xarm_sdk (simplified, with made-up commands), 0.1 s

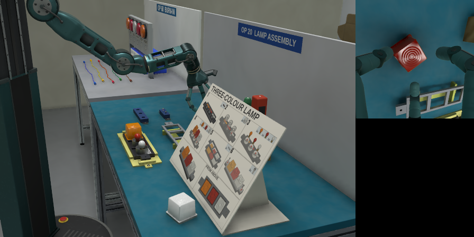R 611 305 95, 35 -13 -93, 13 -97 18, 76, tips 0 -46 152, 40 23 152, -40 23 152. Base. Camera 924 -1212 608, -26 90 -35, 96 28 1
arm.set_servo_cartesian([611.0, 305.2, 95.4, 168.7, -18.9, 11.1])
arm.set_gripper_position(435)
arm.move_thumb(0.0, -46.4, 152.2)
arm.move_index(39.6, 22.9, 152.3)
arm.move_middle(-40.0, 23.1, 151.9)
base.move(0.0, 0.0, 0.0)

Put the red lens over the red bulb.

arm.set_servo_cartesian([613.9, 302.5, 68.4, 168.7, -18.9, 11.1])
arm.set_gripper_position(436)
arm.move_thumb(0.0, -46.5, 152.2)
arm.move_index(39.4, 22.7, 152.3)
arm.move_middle(-40.4, 22.9, 152.0)
